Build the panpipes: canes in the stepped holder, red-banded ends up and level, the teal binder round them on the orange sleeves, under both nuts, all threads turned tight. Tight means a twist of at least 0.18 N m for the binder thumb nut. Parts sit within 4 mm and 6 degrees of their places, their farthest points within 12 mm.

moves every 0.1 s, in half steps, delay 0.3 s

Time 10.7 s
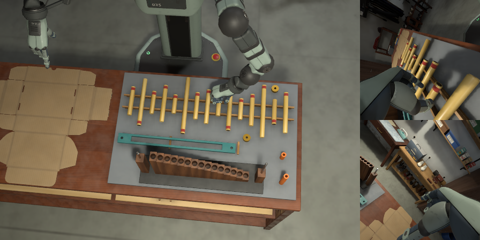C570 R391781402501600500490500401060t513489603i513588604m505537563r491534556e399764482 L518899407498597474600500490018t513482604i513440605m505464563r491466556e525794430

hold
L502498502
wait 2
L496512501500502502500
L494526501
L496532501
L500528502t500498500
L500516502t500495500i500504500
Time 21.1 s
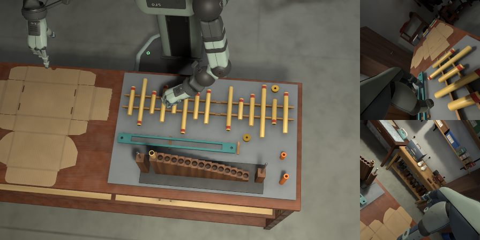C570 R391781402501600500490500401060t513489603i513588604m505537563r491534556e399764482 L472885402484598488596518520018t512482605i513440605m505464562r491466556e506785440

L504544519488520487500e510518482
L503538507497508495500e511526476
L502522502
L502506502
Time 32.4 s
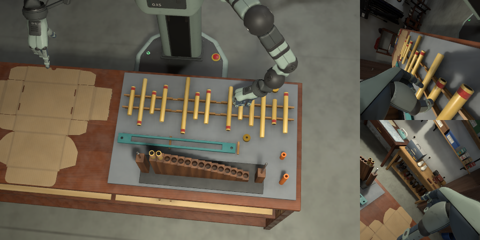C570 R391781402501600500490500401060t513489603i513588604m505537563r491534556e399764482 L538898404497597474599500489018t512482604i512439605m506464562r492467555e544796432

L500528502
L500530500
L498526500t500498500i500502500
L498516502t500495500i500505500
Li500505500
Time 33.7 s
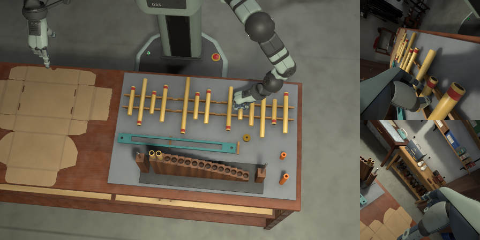C570 R391781402501600500490500401060t513489603i513588604m505537563r491534556e399764482 L538905404497597474599500489007t513475605i513447606m506464562r492467555e545802430

L502478502t501491498i502510497m500500497
L498460500502496500500i501510497m500500497r500500498
L487452493507486508500r500500498
L475454484513474517500m500500497r500500498
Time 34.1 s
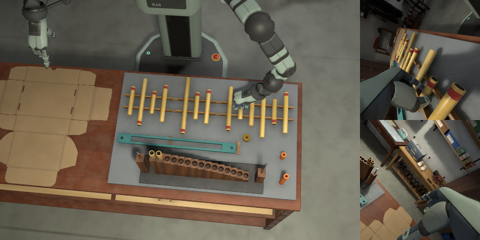C570 R391781402501600500490500401060t513489603i513588604m505537563r491534556e399764482 L538905403497597474599500489005t513474604i513448605m506464560r492467553e545802430

L463454472519464526500
L454452464522458531500m500500497r500500498
L449450459524456534500
L444448455524456534500e512496509
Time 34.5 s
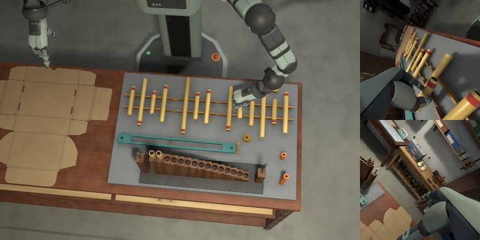C570 R391781402501600500490500401060t513489603i513588604m505537563r491534556e399764482 L535896402493597479600507500005t513474604i513449605m506464557r492467551e546796433

L440448455526456534500m500499498r500499498
L439446452527458536500
L441446451527458538500
L443448451527460538500
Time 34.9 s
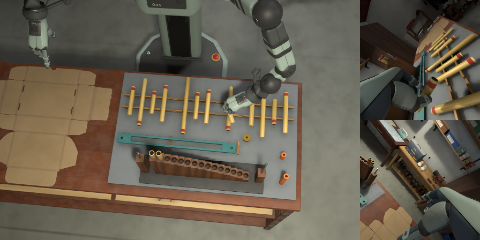C570 R391781402501600500490500401060t513489603i513588604m505537563r491534556e399764482 L524886393475596491590527535005t513474604i513449605m506463554r492467549e550793437

L443448451527462536500r500499499
L441448451527462536500
L441448451529462539500
L442448453528462541500
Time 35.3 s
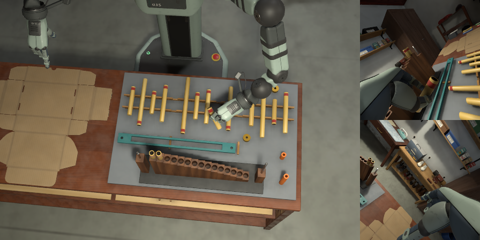C570 R391781402501600500490500401060t513489603i513588604m505537563r491534556e399764482 L510874382450587498564538566006t513474604i513449605m506462553r492466548e552793438

L444450454528464541500
L447454452528464541500
L449456452528464541500
L450458455528466541500
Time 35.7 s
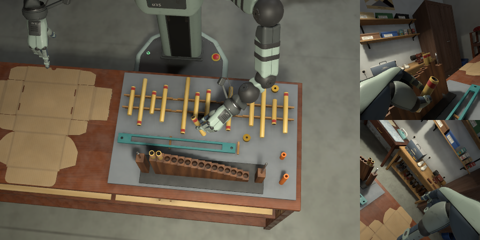C570 R391781402501600500490500401060t513489603i513588604m505537563r491534556e399764482 L496862370428569498531535588006t513474604i513449605m506462553r491465547e551793438

L452466457528466541500
L458472458524468540500
L466484458518476530500
L472496459512484519500
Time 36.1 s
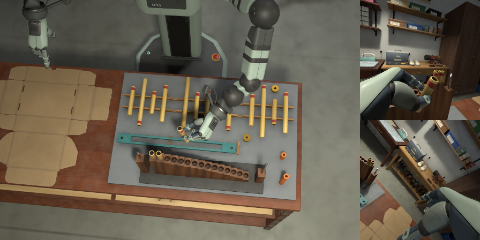C570 R391781402501600500490500401060t513489603i513588604m505537563r491534556e399764482 L484852359412545489497519598006t513474604i513449605m506462553r491465547e548793436

L477504462
L484506468502498502500
L492504482
hold
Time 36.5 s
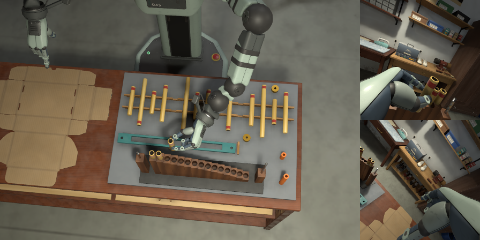C570 R391781402501600500490500401060t513489603i513588604m505537563r491534556e399764482 L476848349406527477477501597006t513474604i513449605m506462553r491465547e543796432

hold
hold
hold
hold
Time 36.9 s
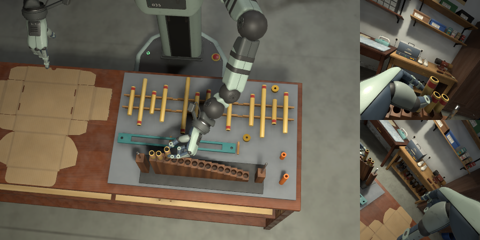C570 R391781402501600500490500401060t513489603i513588604m505537563r491534556e399764482 L474849344406526477476500597006t513474604i513449605m506462553r491465547e540799430

L496502497
L493504494
L493504494498500502500
L495504497
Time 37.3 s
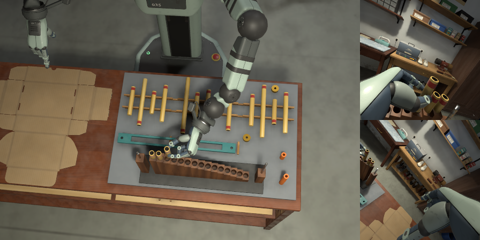C570 R391781402501600500490500401060t513489603i513588604m505537563r491534556e399764482 L474849344406526477476500597006t513474604i513449605m506462553r491465547e540799430

L496506499
L498506502
L500510502
L502512502
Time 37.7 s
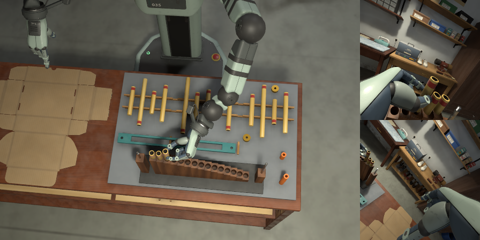C570 R391781402501600500490500401060t513489603i513588604m505537563r491534556e399764482 L472850342406525476476501597006t513474604i513449605m506462553r491465547e538801428

hold
hold
hold
hold
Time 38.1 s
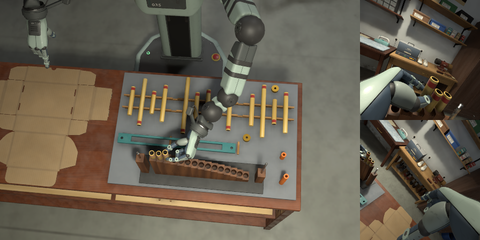C570 R391781402501600500490500401060t513489603i513588604m505537563r491534556e399764482 L472853342406525476476501597006t513474604i513449605m506462553r491465547e538802428

hold
L501498504
hold
hold
hold
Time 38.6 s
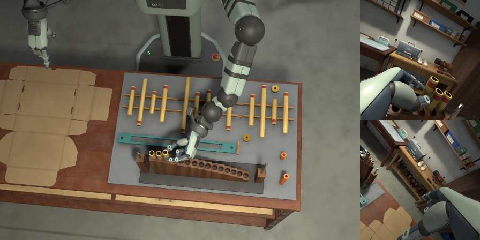C570 R391781402501600500490500401060t513489603i513588604m505537563r491534556e399764482 L472853342406525476476501597006t513474604i513449605m506462553r491465547e538803428

L500510502
L500522502
L500526502500500498500
L500522502t501493498i501507498r500499500
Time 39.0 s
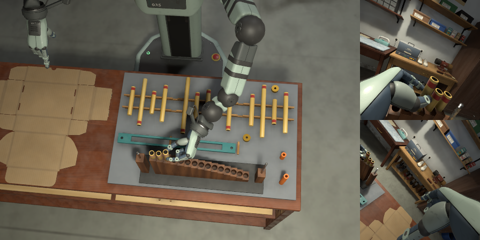C570 R391781402501600500490500401060t513489603i513588604m505537563r491534556e399764482 L472853342406525476476501597006t513474604i513449605m506462553r491465547e538802428

L500512502t500498499i500502499r500499500
Lt500501500i500499500r500501500
Lr500501500
Lt500501500i500499500
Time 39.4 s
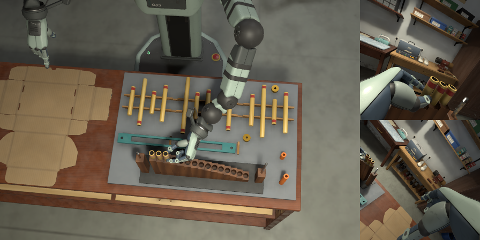C570 R391781402501600500490500401060t513489603i513588604m505537563r491534556e399764482 L472858342406526477476501597006t513475604i513449605m506462553r491464547e537805426

Lt500501500i500499500
Lt500503500i500497500
Lt500505500i500495500m500501502r500501503
Lt500503500i500495500m500500504r500501504
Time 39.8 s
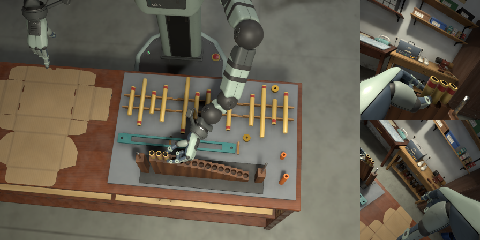C570 R391781402501600500490500401060t513489603i513588604m505537563r491534556e399764482 L472858342406526476476501597008t513476604i513447605m506462553r492465547e537806426

Lm499500506r500502505
L505496505r500501505
L521496508t500502500i500498500m500500505r500500505
L538494514498502498500m500500502
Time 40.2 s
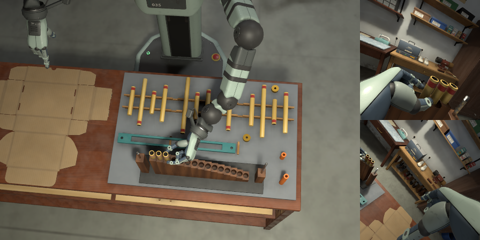C570 R391781402501600500490500401060t513489603i513588604m505537563r491534556e399764482 L472858342406526476476501597014t513480604i513443605m506463555r492466549e537806426

L535494528492512488500m500500502
L524496542487522477500m500500502
L505504554482530468500
L489510563479536463500
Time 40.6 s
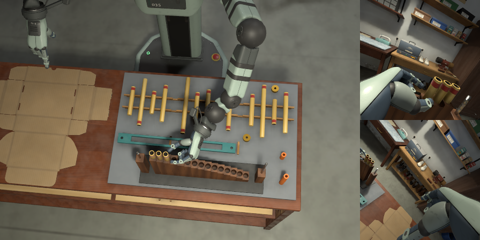C570 R391781402501600500490500401060t513489603i513588604m505537563r491534556e399764482 L476858344406527477476501597017t513481604i513440605m505463560r492466555e540805427

L477516569478542461500
L471520571477544462500
L466526573477544464500
L464528572477544464500
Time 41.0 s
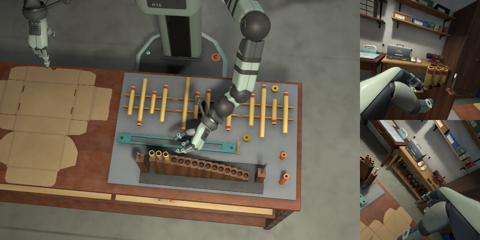C570 R391781402501600500490500401060t513489603i513588604m505537563r491534556e399764482 L478860355411545492499516599018t513482604i513440605m505463562r492466555e541799430

L462532572476544466500
L462532574478546467500
L462534574478546469500
L462536572478546469500
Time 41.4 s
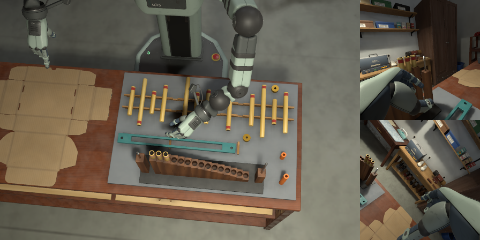C570 R391781402501600500490500401060t513489603i513588604m505537563r491534556e399764482 L472866371428569509537528588018t513482604i513440605m505463562r492466555e534795431

L462536572478548471500
L464536572478548471500
L467536569477548473500
L469536567477548473500
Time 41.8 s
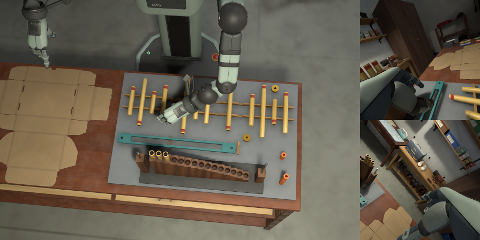C570 R391781402501600500490500401060t513489603i513588604m505537563r491534556e399764482 L464875387452586517571528564018t513482604i513440605m505463562r492466555e523791432

L472538564477548473500e443496519
L475540560477548475500e465498513
L481540551478546477500e476502507
L487542540480540479500e479508502
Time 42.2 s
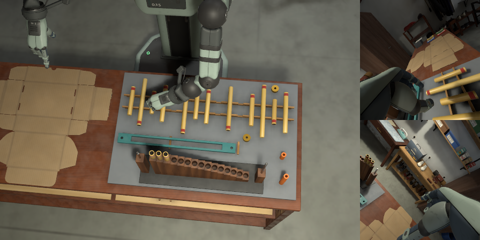C570 R391781402501600500490500401060t513489603i513588604m505537563r491534556e399764482 L457883402477596514594518529018t513482604i513440605m505463562r492466555e507789436

L493542525488524489500e492518488
L498540510495508497500e507526477
L502524500e510520484
Le503508495
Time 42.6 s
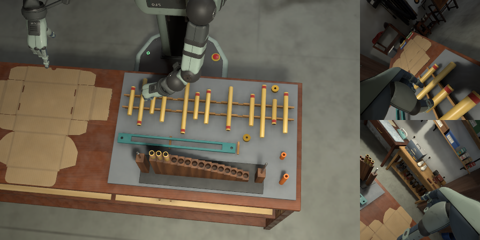C570 R391781402501600500490500401060t513489603i513588604m505537563r491534556e399764482 L453893412498600501600502493018t513482604i513440605m505463562r492466555e501789438

L502498502
hold
L502500502
L502514500e511516486
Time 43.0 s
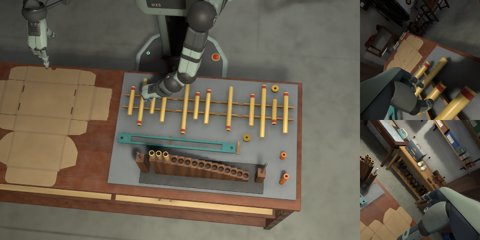C570 R391781402501600500490500401060t513489603i513588604m505537563r491534556e399764482 L453898413500600499599500490018t513482604i513440605m505463562r492466555e502793435

L502526498502500500500e517526477
L502530500e511530478
L502528500t500498500i500502500e501526484
L502516502t500495500i500505500e498516491
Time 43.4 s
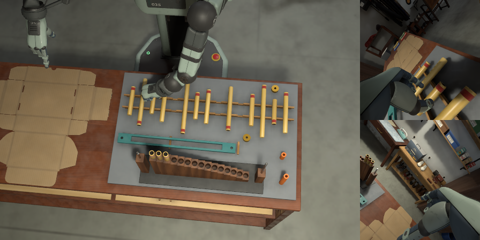C570 R390781402501600500490500401060t513489603i513588604m505537563r491534556e399764482 L453900413500600499599500490018t513482604i513440605m505463562r492466555e502794435

Li500505500e498506498
L502498502t500496500i500505500
Lt500496500i500505500
Lt500496500i500505500
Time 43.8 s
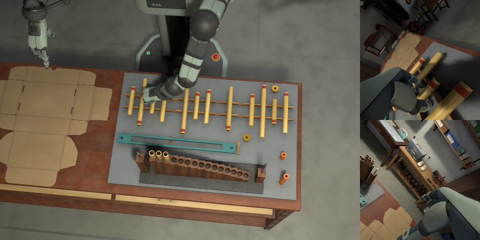C570 R391781402501600500490500401060t513489603i513588604m505537563r491534556e399764482 L453905413500600500599500490015t513480604i513441606m505463562r492466555e503798431

Li500506500
Lt499500500i500502500
Lt500496499i501506498
Lt501491497i502510496m500500497r500500498
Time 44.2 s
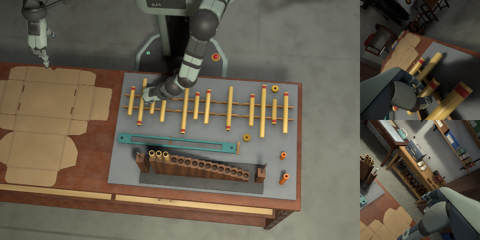C570 R391781402501600500490500401060t513489603i513588604m505537563r491534556e399764482 L453905413500600500599500490007t513475604i513447606m505463562r492466555e503798431

L502496500
L502480500t501490497i502510497r500500497
L502460500502498500500i501510497m500500497
L506452491509486508500r500500498
L511450478515474517500m500500497r500500498
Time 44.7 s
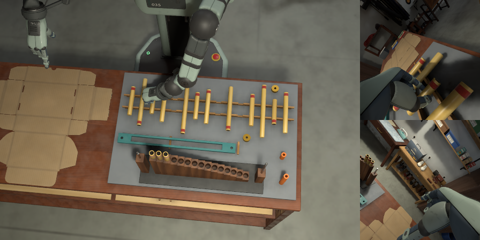C570 R391781402501600500490500401060t513489603i513588604m505537563r491534556e399764482 L453905413500600500599500490006t513474604i513449605m505463560r492466554e503798431

L518450465521464525500
L524450456524458530500m500500498r500500498
L527450450526456530500
L527450449526456532500m500500498r500499498
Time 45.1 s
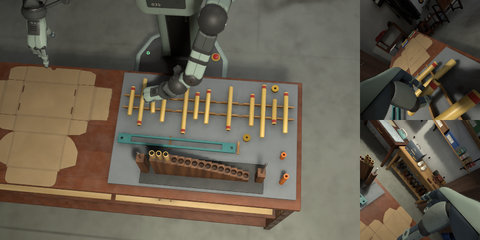C570 R390781402501600500490500401060t513489603i513588604m505537563r491534556e399764482 L454894410491599508600509504006t513474604i513449605m506463557r492466551e510794432

L528450447526456534500
L530450443526458534500m500500498r500499498
L533450442526458534500
L535450440526458534500
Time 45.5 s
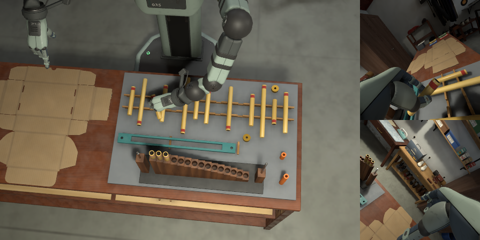C570 R391781402501600500490500401060t513489603i513588604m505537563r491534556e399764482 L458883399463591519588527540006t513474604i513449605m506463555r492466549e528796430

L535452440525460536500
L535452440525460536500m500499499r500499499
L537452442527460536500
L537454442527460538500
